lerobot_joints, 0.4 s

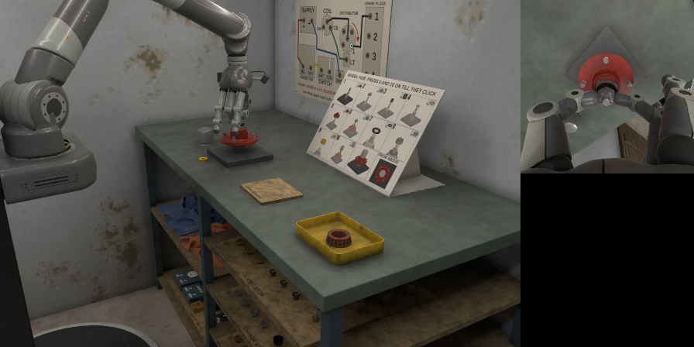R joints -34 37 -32 87 1 73 118, 651 126 122, -1 0 -100, -78 -63 1, 21, tips 0 -25 158, 30 99 175, 0 19 160, -30 99 175. Torso joints 659. Base. Camera -48 -1168 484, 48 80 -35, 85 -52 -1
{"j1.pos": -34.4, "j2.pos": 37.5, "j3.pos": -32.3, "j4.pos": 87.0, "j5.pos": 1.1, "j6.pos": 73.2, "j7.pos": 118.1, "grip.pos": 14, "thumb_x.pos": 0.0, "thumb_y.pos": -24.6, "thumb_z.pos": 157.6, "index_x.pos": 30.3, "index_y.pos": 99.4, "index_z.pos": 174.9, "middle_x.pos": 0.0, "middle_y.pos": 19.4, "middle_z.pos": 159.6, "ring_x.pos": -30.3, "ring_y.pos": 99.4, "ring_z.pos": 174.8, "t1.pos": 659.0, "forward.pos": 0.0, "left.pos": 0.0, "turn_left.pos": 0.0}

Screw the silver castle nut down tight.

{"j1.pos": -33.8, "j2.pos": 37.3, "j3.pos": -31.5, "j4.pos": 86.9, "j5.pos": 0.5, "j6.pos": 73.0, "j7.pos": 115.4, "grip.pos": 13, "thumb_x.pos": 0.0, "thumb_y.pos": -25.6, "thumb_z.pos": 157.6, "index_x.pos": 30.3, "index_y.pos": 99.2, "index_z.pos": 175.1, "middle_x.pos": 0.0, "middle_y.pos": 20.4, "middle_z.pos": 159.7, "ring_x.pos": -30.3, "ring_y.pos": 99.1, "ring_z.pos": 175.0, "t1.pos": 659.0, "forward.pos": 0.0, "left.pos": 0.0, "turn_left.pos": 0.0}
